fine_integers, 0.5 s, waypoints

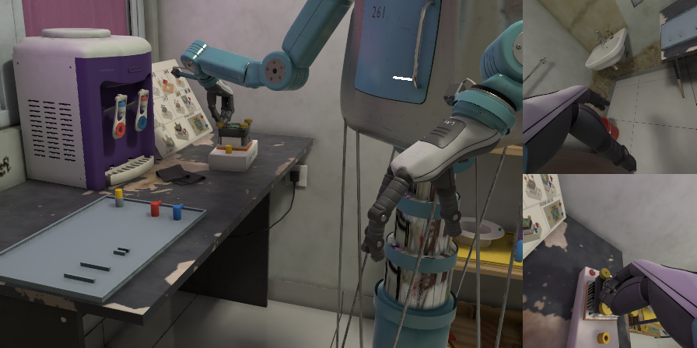R 194 -664 842, -1 -1 -100, -90 -43 1, 0, tips 24 48 119, 23 57 124, 6 54 123. L 350 340 922, 0 0 -100, -100 0 0, 96, tips 15 12 123, 21 -106 124, 4 -106 125. Base. Camera 740 742 1163, -42 -86 -31, -90 43 2
19381,-66354,84171,26450,-16743,5,0,2372,4786,11933,2260,5715,12396,622,5435,12313,35001,33965,92155,-22209,22211,3,9600,1518,1196,12310,2121,-10563,12425,411,-10617,12530,0,0,0

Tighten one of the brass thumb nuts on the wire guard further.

19468,-66141,85547,26470,-16704,-55,1291,1473,3160,12437,2421,6098,12530,610,6178,12521,35028,34004,92127,-22213,22215,1,9600,1518,1195,12311,2121,-10562,12426,411,-10615,12531,61,-8,1
